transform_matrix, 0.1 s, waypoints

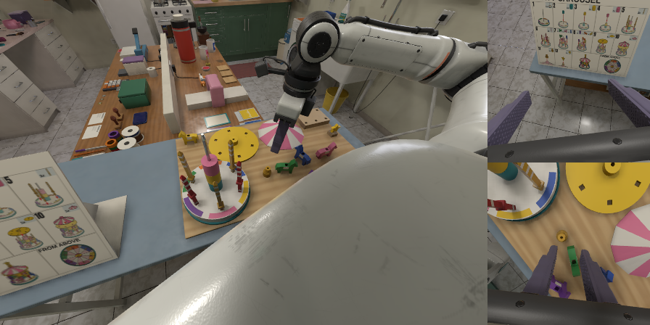R 342 -334 155, 8 5 -100, 48 -88 0, 38. L 234 420 351, 65 0 -76, 0 -100 0, 128. Base. Head -37 52. Camera 130 -46 497, 49 -38 -78, -61 -80 0
right matrix: 0.872 0.483 0.076 0.342 0.481 -0.875 0.047 -0.334 0.089 -0.004 -0.996 0.155; gripper: 0.038
left matrix: 0.764 -0.003 0.645 0.234 -0.002 -1.000 -0.003 0.420 0.645 0.001 -0.764 0.351; gripper: 0.128
base: 0.000 0.000 0.000
head: -0.651 0.901

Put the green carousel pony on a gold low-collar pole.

right matrix: 0.653 0.757 0.001 0.315 0.757 -0.653 0.001 -0.371 0.002 0.000 -1.000 0.105
left matrix: 0.766 -0.002 0.643 0.233 -0.002 -1.000 -0.001 0.420 0.643 0.000 -0.766 0.351
head: -0.649 0.901
